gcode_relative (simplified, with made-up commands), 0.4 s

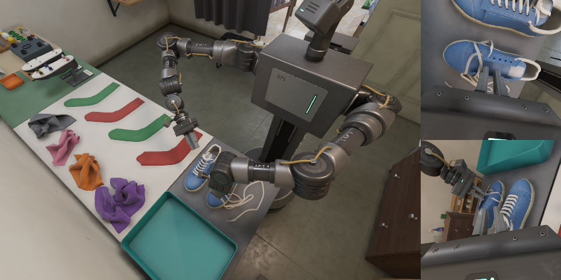R 478 -231 189, 32 79 -53, 48 -61 -63, 14. L 509 -42 100, -28 -16 -95, -95 -7 29, 12. Base. Camera 767 148 920, -41 -39 -83, -65 76 -4

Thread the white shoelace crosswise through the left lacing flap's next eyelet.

T2 G91 G1 X1.3 Y-1.3 Z-13.9 A0.0 B0.0 C0.0 S15.3
